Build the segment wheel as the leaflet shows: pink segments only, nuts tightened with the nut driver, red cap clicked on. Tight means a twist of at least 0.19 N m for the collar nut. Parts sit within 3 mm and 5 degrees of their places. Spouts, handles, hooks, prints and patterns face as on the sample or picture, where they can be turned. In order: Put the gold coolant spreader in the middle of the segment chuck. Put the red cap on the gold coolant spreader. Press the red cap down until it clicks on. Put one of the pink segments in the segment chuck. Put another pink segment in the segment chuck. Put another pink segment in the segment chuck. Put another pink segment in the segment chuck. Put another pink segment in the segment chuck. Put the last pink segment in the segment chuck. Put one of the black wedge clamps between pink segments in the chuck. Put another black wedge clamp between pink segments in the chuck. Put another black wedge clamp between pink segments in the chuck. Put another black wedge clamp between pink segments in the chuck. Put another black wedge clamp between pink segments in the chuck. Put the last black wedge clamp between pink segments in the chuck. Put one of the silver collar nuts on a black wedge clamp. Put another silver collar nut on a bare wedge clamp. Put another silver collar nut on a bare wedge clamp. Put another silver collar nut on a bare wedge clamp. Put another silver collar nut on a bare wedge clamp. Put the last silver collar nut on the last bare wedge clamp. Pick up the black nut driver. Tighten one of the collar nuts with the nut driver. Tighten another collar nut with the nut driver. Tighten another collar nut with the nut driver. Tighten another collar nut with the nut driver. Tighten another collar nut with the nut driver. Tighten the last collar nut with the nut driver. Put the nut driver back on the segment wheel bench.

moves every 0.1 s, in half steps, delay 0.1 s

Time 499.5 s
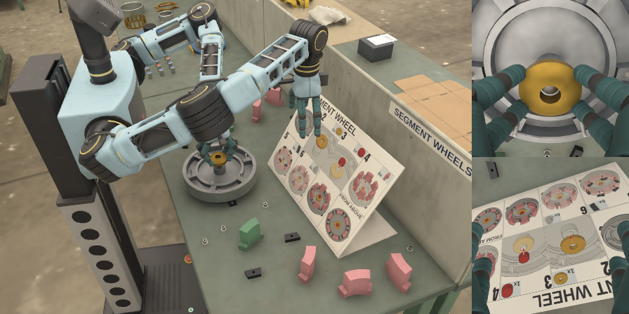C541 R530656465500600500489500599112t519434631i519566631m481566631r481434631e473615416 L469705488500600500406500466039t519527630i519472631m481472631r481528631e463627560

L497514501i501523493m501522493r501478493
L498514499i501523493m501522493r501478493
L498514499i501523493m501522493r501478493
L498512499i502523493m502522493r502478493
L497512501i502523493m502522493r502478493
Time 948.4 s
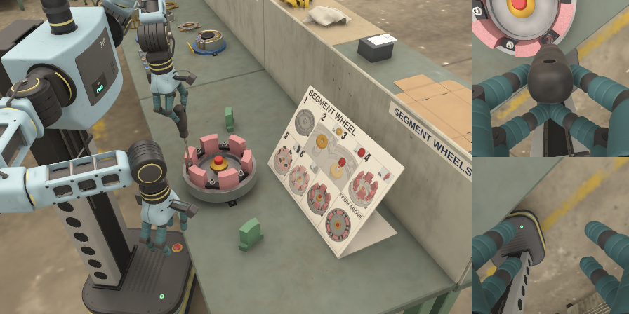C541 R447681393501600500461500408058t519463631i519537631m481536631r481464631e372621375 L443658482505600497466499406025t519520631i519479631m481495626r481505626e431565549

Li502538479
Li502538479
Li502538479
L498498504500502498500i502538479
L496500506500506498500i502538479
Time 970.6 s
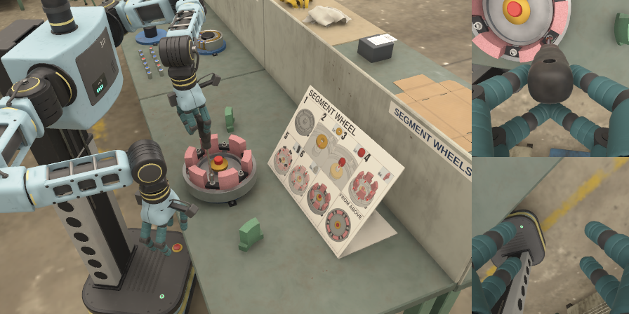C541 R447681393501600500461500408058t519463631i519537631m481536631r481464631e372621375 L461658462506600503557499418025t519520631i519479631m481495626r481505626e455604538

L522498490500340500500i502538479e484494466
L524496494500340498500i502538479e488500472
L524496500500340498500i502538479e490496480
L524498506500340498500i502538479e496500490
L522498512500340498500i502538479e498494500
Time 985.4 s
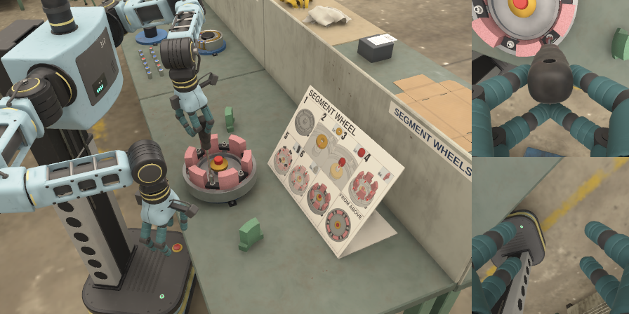C541 R447681393501600500461500408058t519463631i519537631m481536631r481464631e372621375 L461658461505600504573499431025t519520631i519479631m481495626r481505626e454604537

L524498496500340498500i502537479e488498474
L526498500500340498500i502537479e490498482
L526498506498340498500i502537479e496498490
L524498512498340500500i502537479e500496500
L520498518500338500500i502537479e502492510
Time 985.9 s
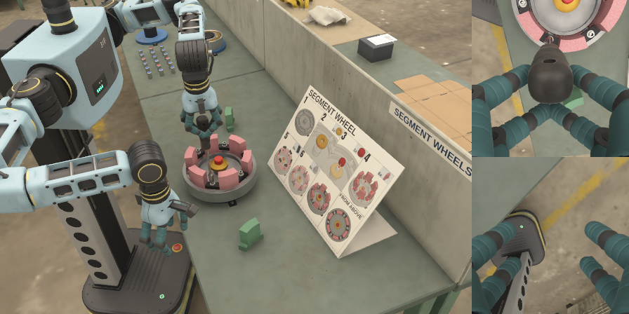C541 R447681393501600500461500408058t519463631i519537631m481536631r481464631e372621375 L466658460499600507595499531025t519520631i519479631m481495626r481505626e452603532

L516496522500338500500i502537479
L514498526500338500500i502537479
L508498528500340500500i502537479e510488534
L504498530500340500500i502537479e508480542
L496498532500340500500i502537479e506474544
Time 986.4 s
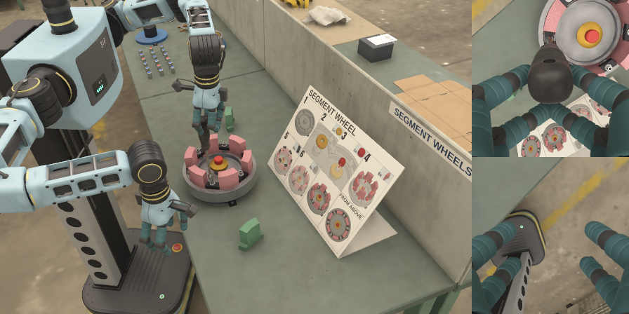C541 R447681393501600500461500408058t519463631i519537631m481536631r481464631e372621375 L469658464494600502517499599025t519520631i519479631m481495626r481505626e453601537

L490498530500338500500i502537479e502468544
L484498528500338500500i502537479e498466542
L478496524498338502500i502537479e492458536
L474496520498338502500i502537479e486454528
L472498514498338502500i502537479e480450518
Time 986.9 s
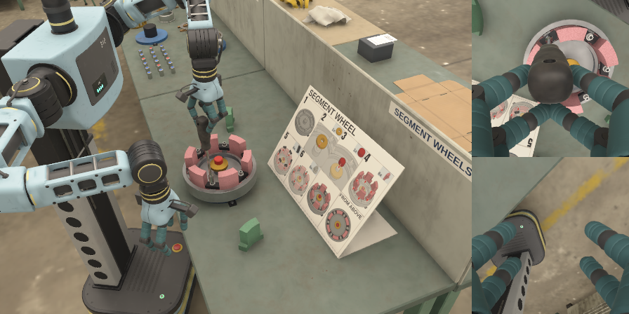C541 R447681393501600500461500408058t519463631i519537631m481536631r481464631e372621375 L467658469495600495421499561025t519520631i519479631m481495626r481505626e454595545

L470498510500338500500i502537479e476450504
L470498504500338500500i502537479e470448492
L470498496500340500500i502537479e464450480
L474498492498338500500i502537479e458452468
L478498486498338500500i502537479e454456456
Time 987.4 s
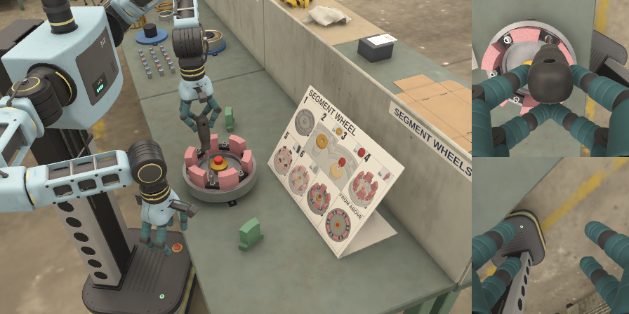C541 R447681393501600500461500408058t519463631i519537631m481536631r481464631e372621375 L462658470502600494409499459025t519520631i519479631m481495626r481505626e449584547

L480498482498338500500i502537479e451460448
L486498484500368500500i502537479e460472452
L492498490500416500500i502537479
Li502537479
Li501537479
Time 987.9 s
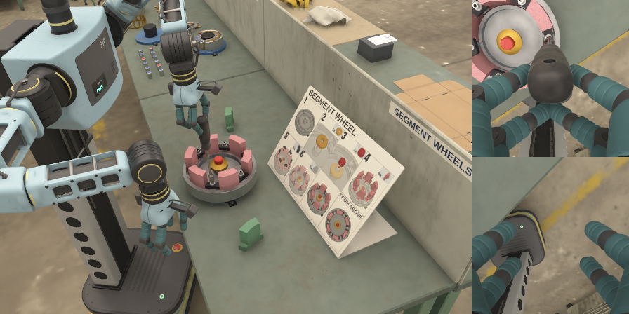C541 R447681393501600500461500408058t519463631i519537631m481536631r481464631e372621375 L460658466506600497474499404025t519520631i519479631m481495626r481505626e440577539

L498498504i501537479
Li501537479
Li501537479
L498500504500510500500i501537479
L500506508500528500500i501537479
L504508514500562500500i501537479
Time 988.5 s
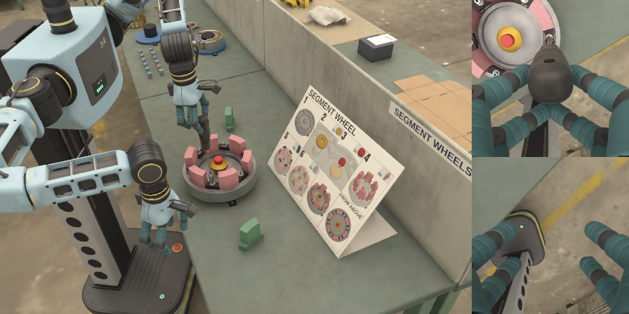C541 R447681393501600500461500408058t519463631i519537631m481536631r481464631e372621375 L460658466506600498476499403025t519520631i519479631m481495626r481505626e440577538

L508506518498600500500i501537479e534526534
L512504522498632500500t500475489i501537479e540534540
L518504520500650500500i501537479e544544540
L522504516500658500500i501537479e544552532
L526504512500660500500i501538479e542558524
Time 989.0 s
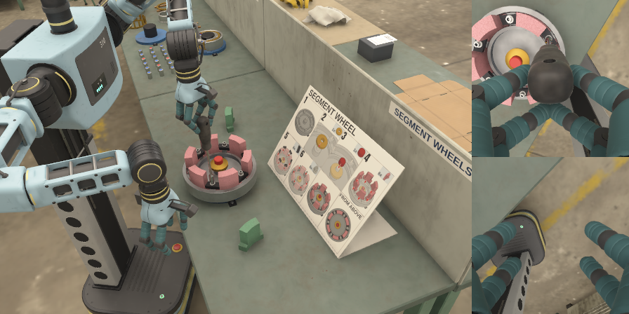C541 R447681393501600500461500408058t519463631i519537631m481536631r481464631e372621375 L461659469503600494423499436025t519520631i519479631m481495626r481505626e446581545

L524504508500648500500i501538479e534554514
L520504504500630500500i501538479e526548504
L518502500500612500500i501538479e520542494
L514498498500600500500i501538479e514534490
L512498496500596500500i501537479e512534484
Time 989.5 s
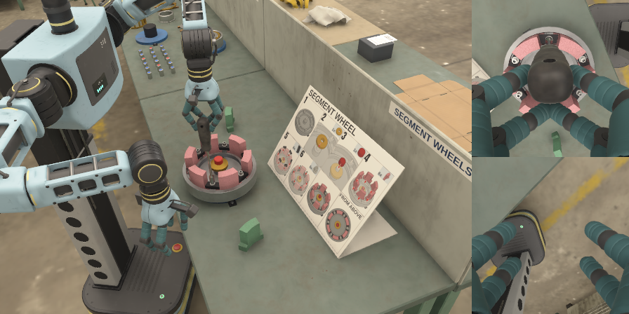C541 R447681393501600500461500408058t519463631i519537631m481536631r481464631e372621375 L466660470497600494403499526025t519520631i519479631m481495626r481505626e452591548

L510498494500594500500i501537479e508530480
L510500490500594500500i501537479e506530476
L510498490500592500500i501537479e504528474
L506498488500592500500i501537479e502526472
L504500488500594500500i501538479e500524472
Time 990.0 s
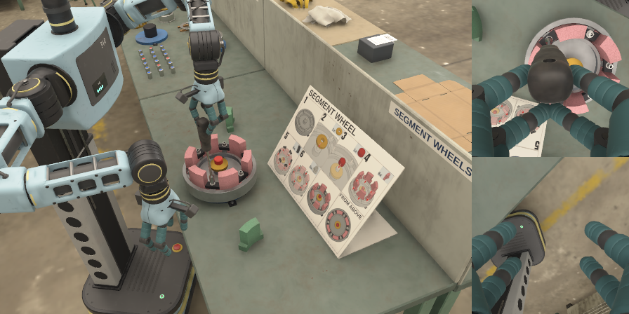C541 R447681393501600500461500408058t519463631i519537631m481536631r481464631e372621375 L469660468494600497438499578025t519520631i519479631m481495626r481505626e454597544

L502498488498594500500i501538479e500522472
L500498486498594500500i501537479e498520470
L500498486500592500500i501537479e494516468
L498498486500592500500i501537479
L494500486500594500500i501537479
